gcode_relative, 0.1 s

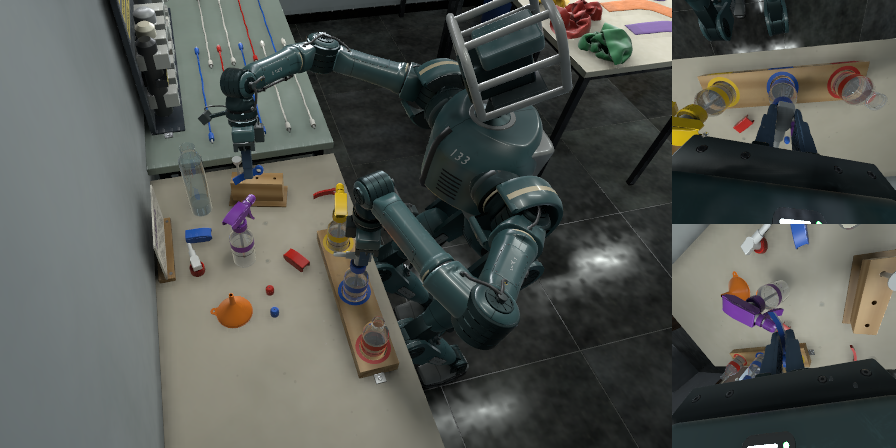R 561 -109 225, 4 36 -93, -13 -92 -36, 6. L 356 158 186, 1 0 -100, 32 95 0, 20. Base. Camera 625 754 1087, -20 -60 -78, -96 27 4

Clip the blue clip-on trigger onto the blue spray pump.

T1 G91 G1 X-11.9 Y24.4 Z3.8 A3.3 B4.7 C-1.2 S0.2
T2 G91 G1 X-0.1 Y-0.6 Z-0.9 A0.2 B-0.3 C10.5 S0.3
